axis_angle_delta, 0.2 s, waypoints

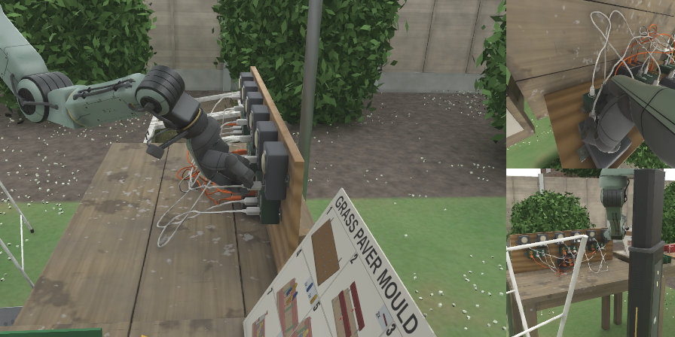R 447 -715 220, 52 -73 -45, 36 66 -66, 7, tips 22 38 129, 24 75 131, 8 53 89, -13 49 79. Base. Camera -85 -1376 613, 58 72 -38, 79 -62 3

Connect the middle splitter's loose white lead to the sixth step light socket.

position: -0.5 0.4 -0.2; rotation: -0.73 -0.68 0.10 0.1; gripper: 0.7; thumb: 0.0 0.0 0.1; index: 0.0 0.0 0.0; middle: 0.0 -0.1 0.1; ring: 0.0 0.0 0.0
base: 0.0 0.0 0.0
